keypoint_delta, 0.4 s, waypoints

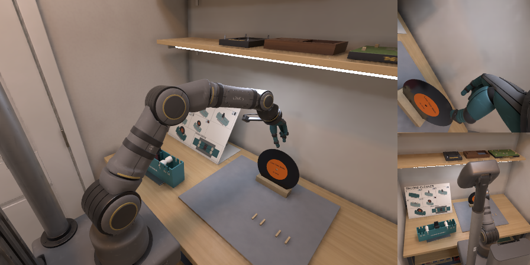R 308 401 645, 25 94 -23, 72 -2 69, 23, tips 13 14 105, 13 64 105, 5 37 63. Base. Camera 627, 0 49 87, 100 0 0

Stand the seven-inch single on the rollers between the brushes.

R503502498504500504498500498t500500500i500501500m500500500 B500500500
